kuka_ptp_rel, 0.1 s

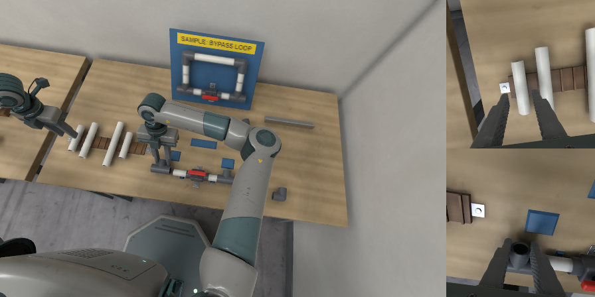R joints 76 12 -84 102 -84 97 -94, 445 31 31, -33 -3 -94, 8 -100 0, 32. L joints 99 74 -103 126 -91 84 -123, 455 398 73, 0 0 -100, 8 -100 0, 40. Torso joints 657. Base. Camera 232 -206 819, 37 2 -93, 21 -98 6

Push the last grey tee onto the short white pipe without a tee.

R: PTP_REL {A1 -0.03, A2 -0.02, A3 -0.01, A4 -0.05, A5 0.05, A6 0.03, A7 -0.03}
R: GRIP(22.3)
